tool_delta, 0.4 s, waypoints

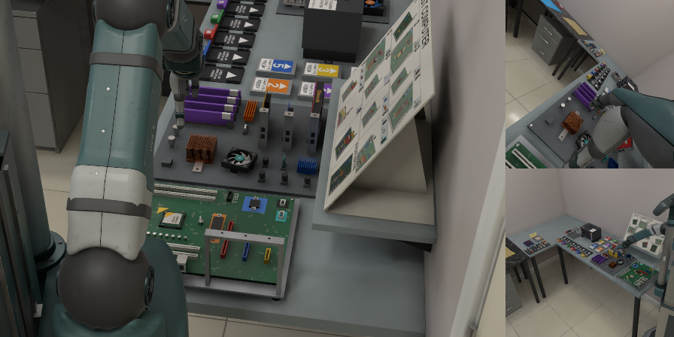R -112 857 1335, 0 100 0, 10 0 100, 96, tips 16 -12 123, 24 106 124, 6 106 126. Base. Camera 1040, 1 60 80, 100 -2 0

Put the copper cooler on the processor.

R499510514500500500495t500509501i500493501m500493499
